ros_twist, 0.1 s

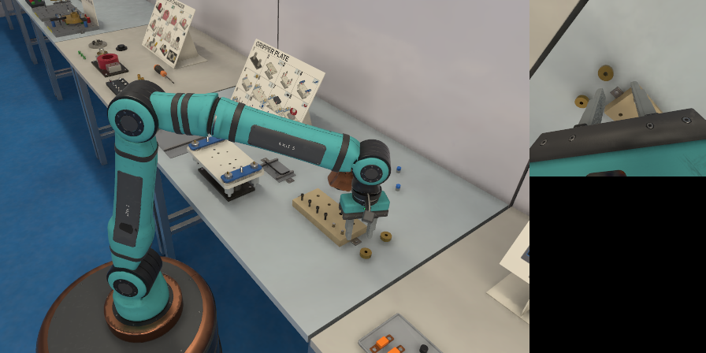R 629 -356 917, 0 0 -100, -96 26 0, 44. Base. Camera 110 -1021 1700, 29 75 -59, 93 -37 -1

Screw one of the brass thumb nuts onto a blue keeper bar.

twist: {linear: {x: 0.011, y: -0.025, z: -0.033}, angular: {x: 0.04, y: 0.02, z: 0.12}}
gripper: {position: 0.044}
cmd_vel: {linear: {x: 0.000, y: 0.000}, angular: {z: 0.00}}
